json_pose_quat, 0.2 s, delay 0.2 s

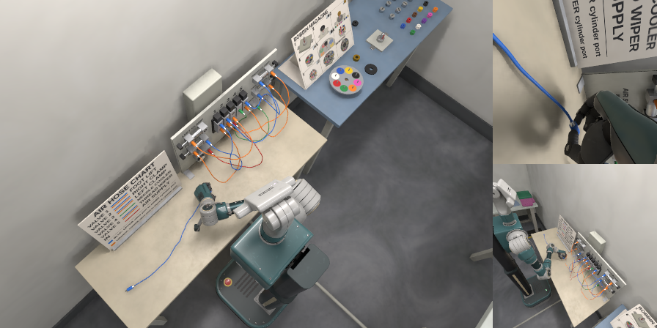R 423 -82 29, 3 -63 -78, 100 6 -1, 2, tips 18 34 106, 18 58 108, 7 43 68, -10 40 61, -21 39 55. Base. Camera -30 269 1702, 23 -31 -92, -73 -68 4
{"arm": {"position": [0.423, -0.082, 0.029], "rotation": [0.240, 0.646, 0.686, -0.232], "gripper": 0.002, "thumb": [0.018, 0.034, 0.106], "index": [0.018, 0.058, 0.108], "middle": [0.007, 0.043, 0.068], "ring": [-0.010, 0.040, 0.061], "little": [-0.021, 0.039, 0.055]}, "base": [0.000, 0.000, 0.000]}

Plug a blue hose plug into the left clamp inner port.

{"arm": {"position": [0.454, -0.059, 0.119], "rotation": [0.193, 0.528, 0.792, -0.237], "gripper": 0.000, "thumb": [0.018, 0.039, 0.103], "index": [0.019, 0.051, 0.105], "middle": [0.007, 0.043, 0.064], "ring": [-0.009, 0.041, 0.057], "little": [-0.021, 0.040, 0.052]}}
